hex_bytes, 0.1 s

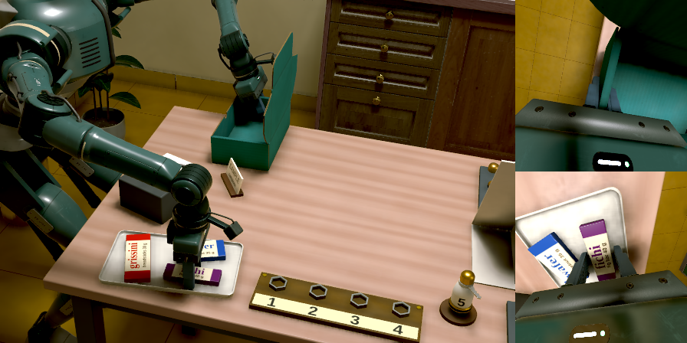R -88 961 1058, 0 100 0, -15 0 -99, 46. L 60 952 1664, 42 90 -11, -25 0 -97, 9. Base. Camera 977, 2 56 83, 100 -4 0

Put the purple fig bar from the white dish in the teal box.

8017FF8198008008009D0800800800800800800FFF800800800
